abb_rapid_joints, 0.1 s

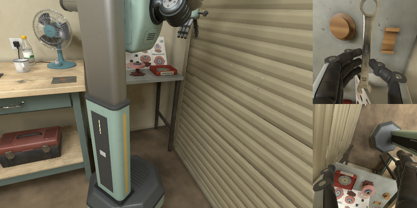R joints -30 142 57 132 -65 39 8, 384 -174 1216, -1 0 -100, -99 16 1, 126, tips 0 -75 145, 23 74 147, 0 74 147, -23 74 147. L joints 115 86 -126 97 -80 3 -27, 387 555 974, -4 -4 -100, 61 79 -6, 13, tips 0 17 144, 23 -14 146, 0 -14 147, -23 -14 147. Torso joints 825. Base. Camera -644 -625 1326, 75 47 -46, 56 -83 6
T_ROB_R: MoveAbsJ [-29.8,142.3,56.5,131.6,-64.9,39.3,8.1], vmax, fine, tool0;
T_ROB_R: g_MoveTo 126.1;
T_ROB_R: Set_thumb [0.0,-75.3,145.1];
T_ROB_R: Set_index [23.0,73.6,146.7];
T_ROB_R: Set_middle [0.0,73.6,146.7];
T_ROB_R: Set_ring [-23.0,73.7,146.7];
T_ROB_L: MoveAbsJ [114.5,86.4,-126.0,97.3,-80.1,2.5,-27.3], vmax, fine, tool0;
T_ROB_L: g_MoveTo 12.9;
T_ROB_L: Set_thumb [0.0,17.1,144.2];
T_ROB_L: Set_index [23.0,-13.7,146.3];
T_ROB_L: Set_middle [0.0,-13.5,146.5];
T_ROB_L: Set_ring [-23.0,-13.6,146.7];
Set_torso [824.7];
Set_base [0.0,0.0,0.0];

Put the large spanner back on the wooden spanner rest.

T_ROB_R: MoveAbsJ [-29.8,142.2,56.5,131.6,-64.9,39.3,8.1], vmax, fine, tool0;
T_ROB_R: Set_ring [-23.0,73.6,146.8];
T_ROB_L: MoveAbsJ [109.7,82.9,-127.4,86.7,-74.4,5.2,-33.8], vmax, fine, tool0;
T_ROB_L: g_MoveTo 0.5;
T_ROB_L: Set_thumb [0.0,1.8,138.2];
T_ROB_L: Set_index [23.0,-4.6,142.8];
T_ROB_L: Set_middle [0.0,-3.1,142.5];
T_ROB_L: Set_ring [-23.0,-5.2,143.7];
Set_base [0.2,0.0,0.0];
